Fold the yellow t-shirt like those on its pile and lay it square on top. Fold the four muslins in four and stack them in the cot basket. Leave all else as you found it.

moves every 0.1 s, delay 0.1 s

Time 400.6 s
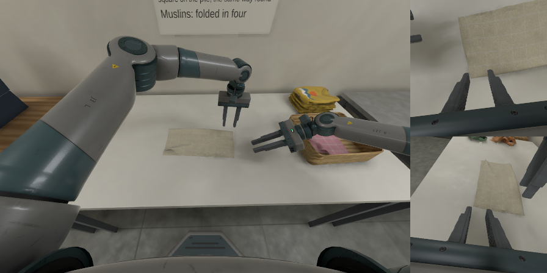C550 R553625346416554503503500600032e657560279 L530624379500600500401500511041e456536341 E500549

L501500500
hold
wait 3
R498499498
L498499499
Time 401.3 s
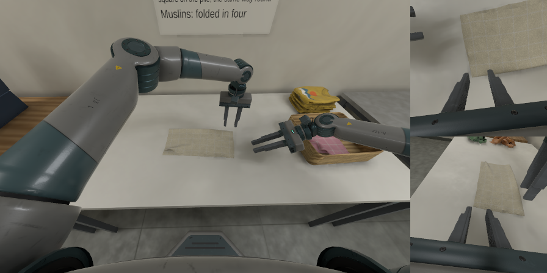C550 R553625346415553503504500600032e657561279 L531624379500600500401500511041e457536341 E500549

hold
hold
hold
L501506502
L503515505500499500500
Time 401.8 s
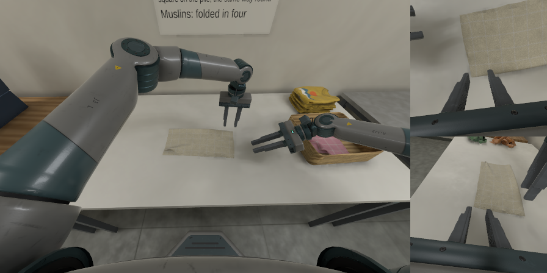C550 R552625346415553503504500600032e657561279 L531624380500600500401500511041e457536341 E500549

L505527507
L505533508
L504536505e515528499
L502533502e512524499
